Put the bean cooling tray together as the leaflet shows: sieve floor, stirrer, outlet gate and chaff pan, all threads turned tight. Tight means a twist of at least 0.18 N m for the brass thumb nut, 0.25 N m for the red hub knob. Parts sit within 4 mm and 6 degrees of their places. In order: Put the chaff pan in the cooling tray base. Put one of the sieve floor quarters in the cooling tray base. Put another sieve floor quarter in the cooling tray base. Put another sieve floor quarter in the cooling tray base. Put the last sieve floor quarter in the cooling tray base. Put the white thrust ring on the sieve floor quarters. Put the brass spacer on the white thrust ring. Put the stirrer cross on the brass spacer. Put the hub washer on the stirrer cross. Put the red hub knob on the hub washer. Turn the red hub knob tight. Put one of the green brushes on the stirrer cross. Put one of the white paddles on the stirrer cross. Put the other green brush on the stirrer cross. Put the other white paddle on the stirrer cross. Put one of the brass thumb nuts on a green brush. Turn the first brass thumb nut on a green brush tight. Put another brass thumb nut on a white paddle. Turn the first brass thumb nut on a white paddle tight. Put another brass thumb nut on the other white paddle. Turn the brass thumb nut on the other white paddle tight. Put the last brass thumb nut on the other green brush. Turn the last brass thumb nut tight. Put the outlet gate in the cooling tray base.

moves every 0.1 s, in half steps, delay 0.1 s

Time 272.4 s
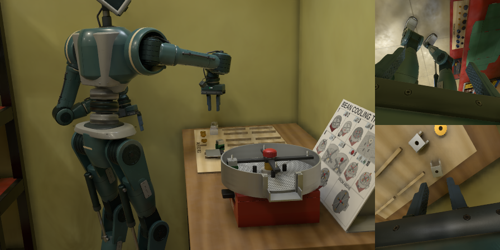C514 R522610762499600500410500544034e527543687 L420628751517597484594479473110e347595726

R500532500
hold
hold
hold
hold
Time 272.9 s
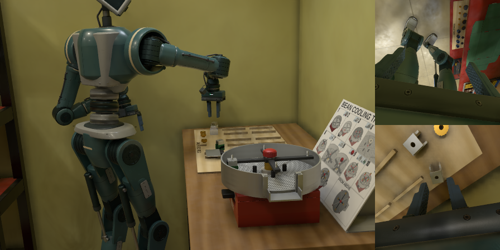C514 R522614762500600500410500544034e526545687 L420628751517597484594479473110e347595726

R500520498
R499542496
R499552496500498500500
R500544500
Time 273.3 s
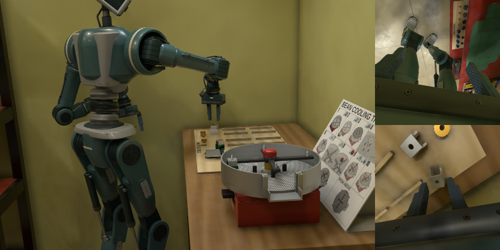C514 R522622761500600500410500543034e525548688 L420628751517597484594479473110e347595726

R500526500
hold
R500500500
R500500500500500500477
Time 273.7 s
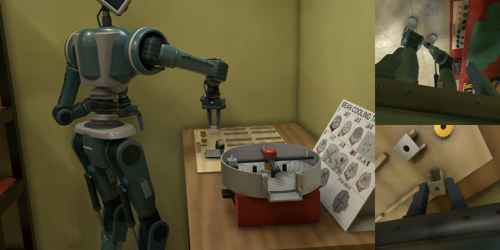C514 R522624761500600500410500543034e524549688 L420628751517597484594479473110e347595726

hold
hold
hold
hold
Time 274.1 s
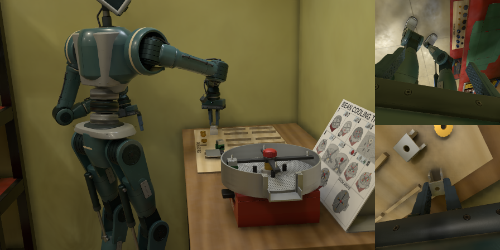C514 R522624761500600500410500543023e524549688 L420628751517597484594479473110e347595726

hold
R500478500
R500456500
R500432500
R498420500
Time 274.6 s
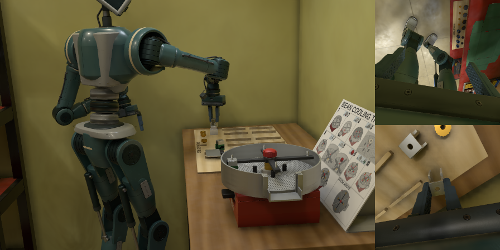C514 R522614761500600501410500543023e526546687 L420628751517597484594479473110e347595726

R500410500
R500412500
R502412500
R500412502
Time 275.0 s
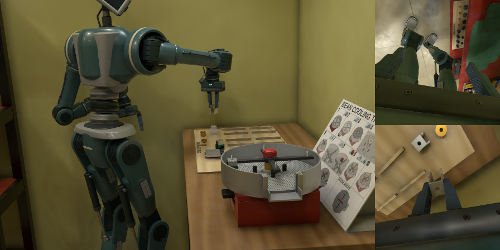C514 R522597761500600501410500543023e529537686 L420628751517597484594479473110e347595726

R500412502
R500414500
R500426500
R500446500
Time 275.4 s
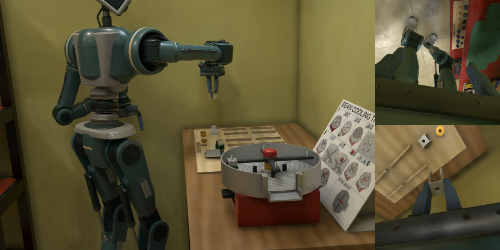C514 R522580761500600500410500543023e530529686 L420628751517597484594479473110e347595726

R500472500
R500490500
hold
hold
B499499499
